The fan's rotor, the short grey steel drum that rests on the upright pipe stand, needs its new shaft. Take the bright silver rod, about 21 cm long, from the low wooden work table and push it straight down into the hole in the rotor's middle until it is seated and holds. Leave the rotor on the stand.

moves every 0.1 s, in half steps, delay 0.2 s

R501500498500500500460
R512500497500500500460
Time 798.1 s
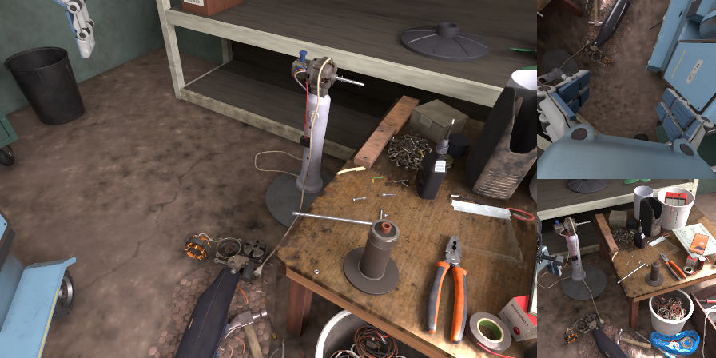C543 R421551372501600499402501481120

R528502497500500500460
R555506496500498500460
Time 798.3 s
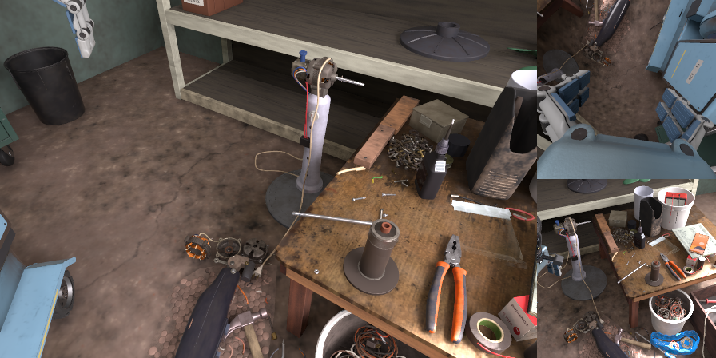C543 R421551372501600499402501481117

R581512493500494500460
R601516492500492500469
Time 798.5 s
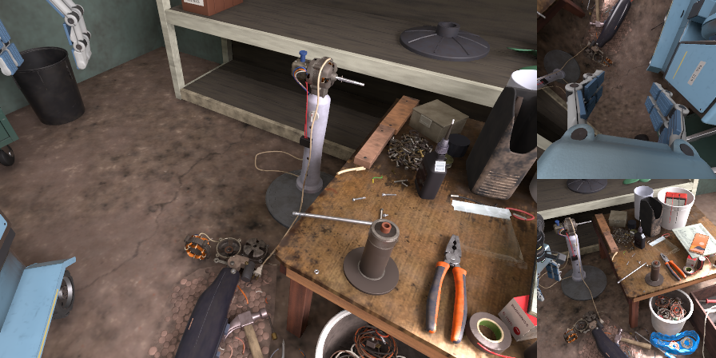C543 R425552372501600499402501481072

R610518492500488500500
R614522493500482500500
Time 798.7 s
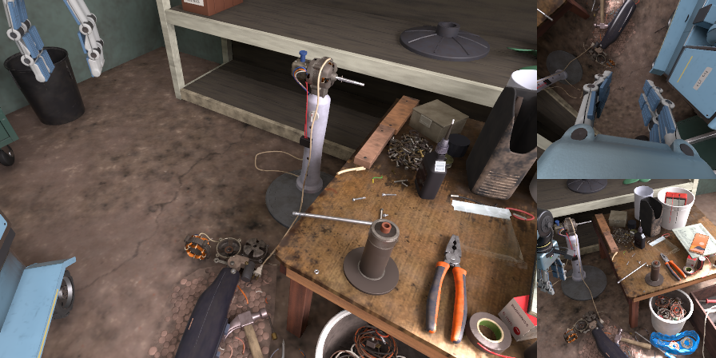C543 R434553372501600499402501478048

R613524491499478498500
R613528491499476498500
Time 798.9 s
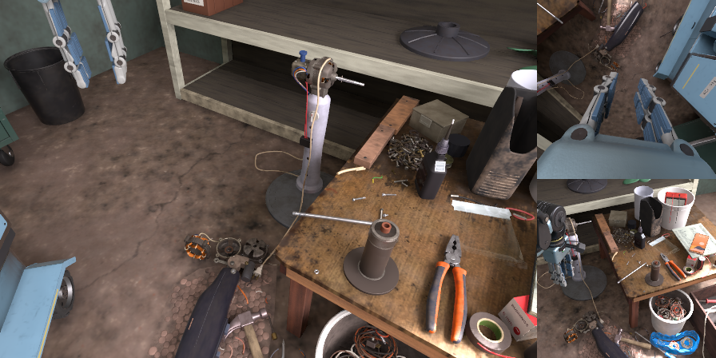C543 R445555371500600499404500474039

R611530491499474498500
R614532493499470498500
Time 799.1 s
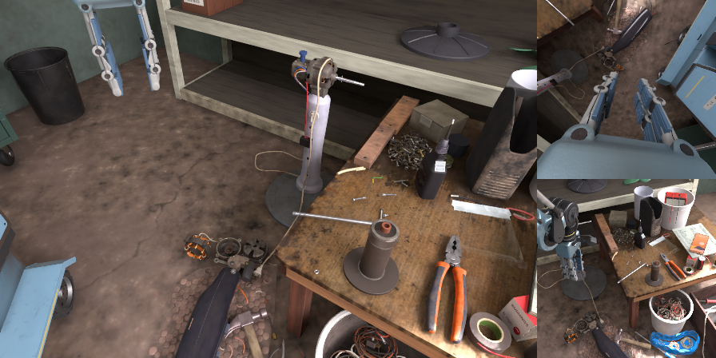C543 R456557370500600499406500466039

R611534491499468498500
R610536492499466498500
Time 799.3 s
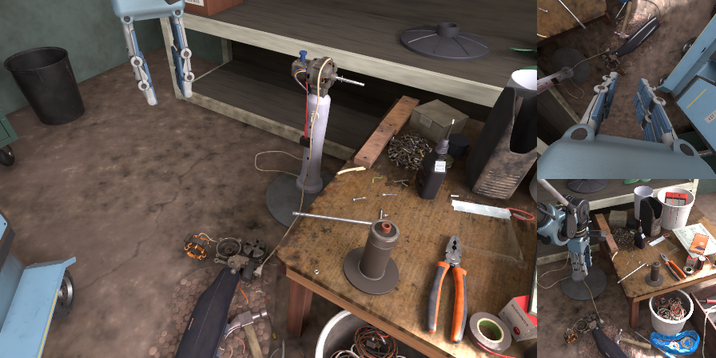C543 R465560369500600499409500460039

R610540492499464496500
R610542492499462496500
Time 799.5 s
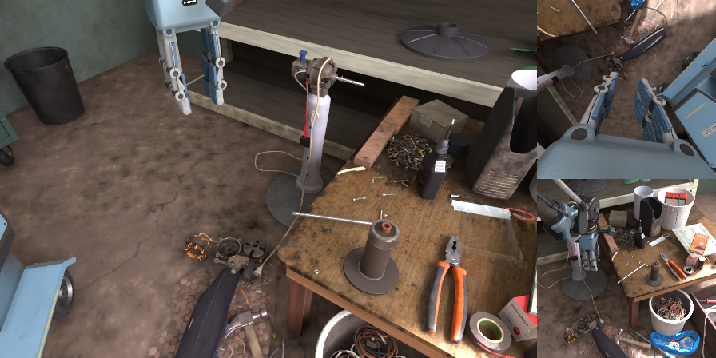C543 R479564368501600499415500447039

R608544492499462498500
R606546493499460498500
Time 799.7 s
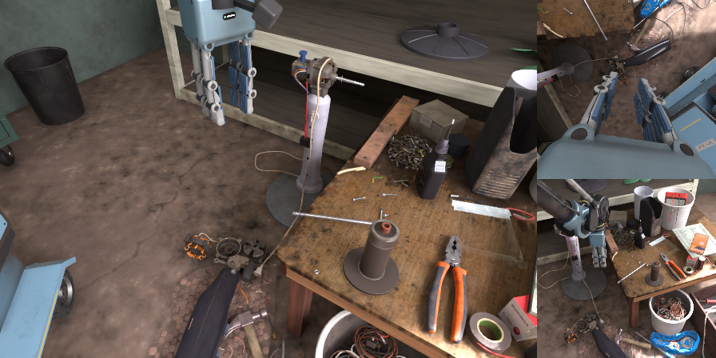C543 R487567368501600499421500439039

R604548493501460498500
R604552493501460498500
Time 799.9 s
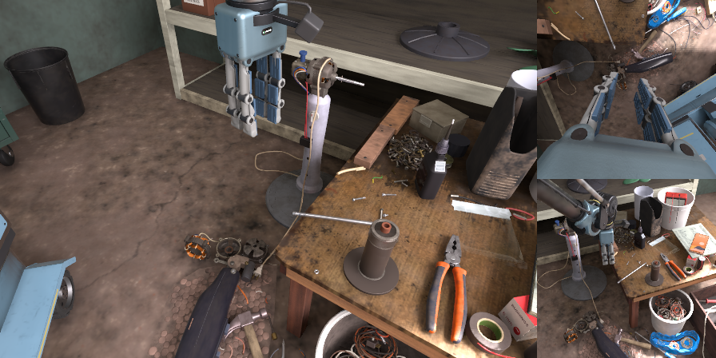C543 R501573367501600498432500427039

R604554493499460498500
R602558494499460496500
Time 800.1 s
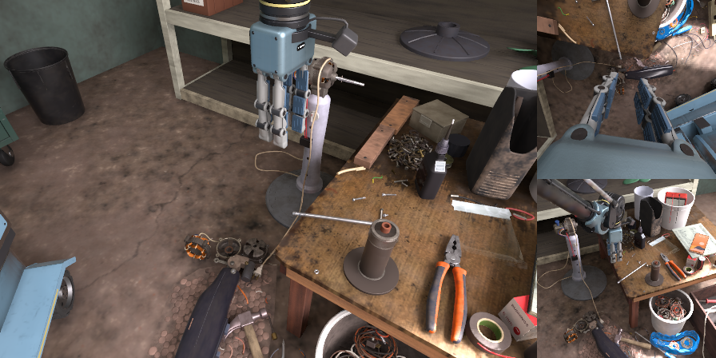C543 R511578366502600499443500418039

R597562493499462496500
R595566493501466498500
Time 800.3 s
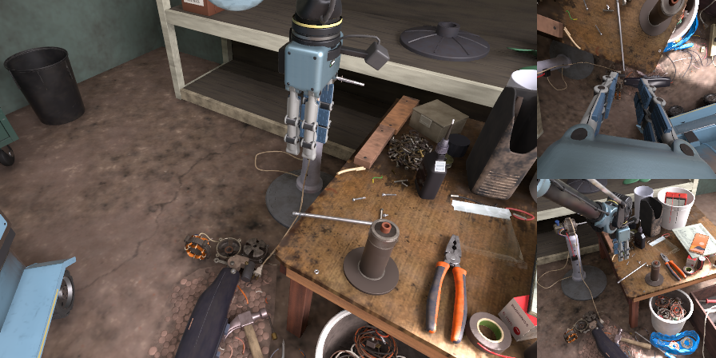C543 R522583366502600499455500411039

R592570494501470498500
R583572495499478498500
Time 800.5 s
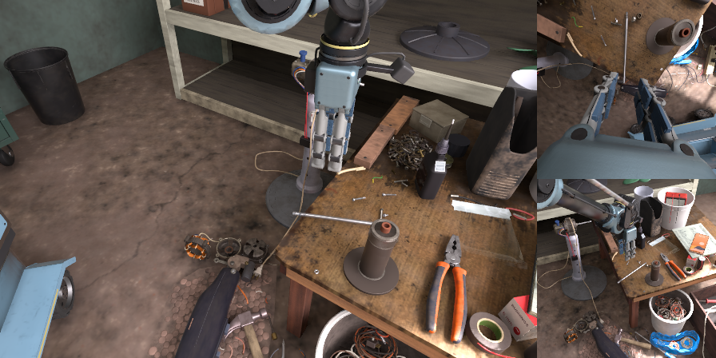C543 R531590365503600499467500406039

R571570496499486496500
R557564497
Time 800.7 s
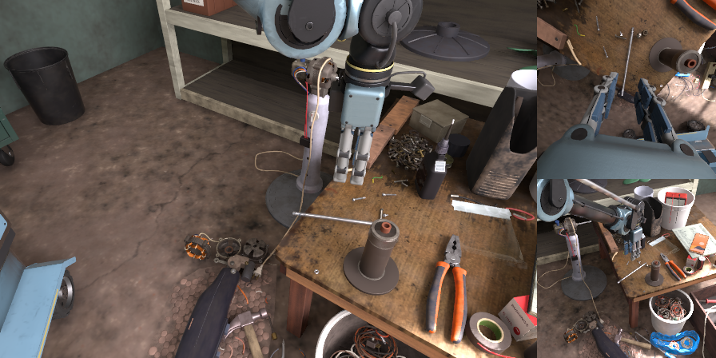C543 R539595364502600500474500403039

R543556497501498498500
R529544499
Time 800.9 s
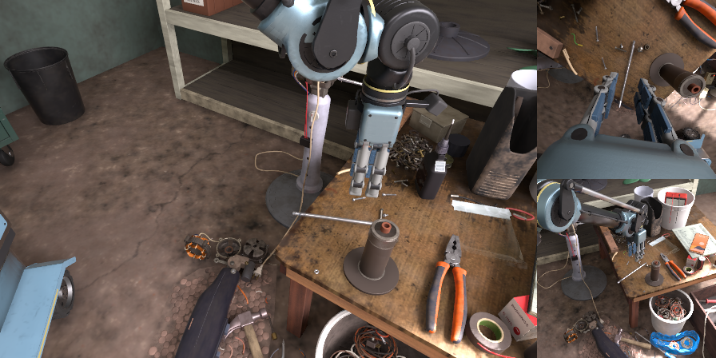C543 R548604364503600499480500402039

R518530497
R510516499
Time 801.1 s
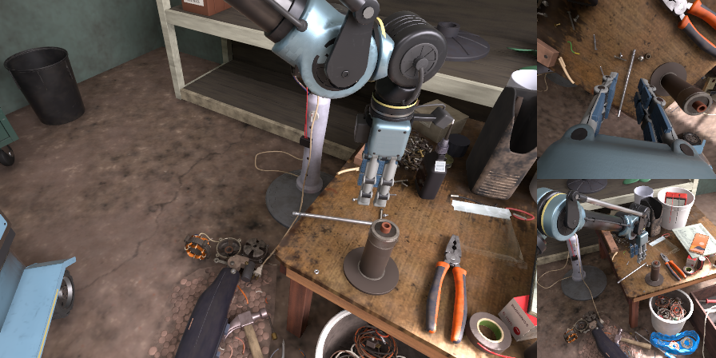C543 R551608364503600499481500402039

hold
hold
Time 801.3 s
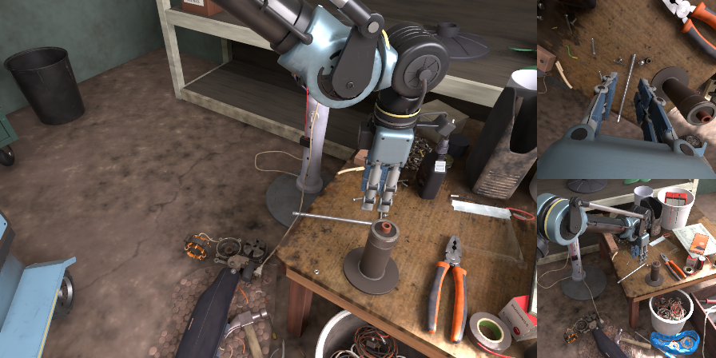C543 R553612364503600500481500402039

R499500498
hold
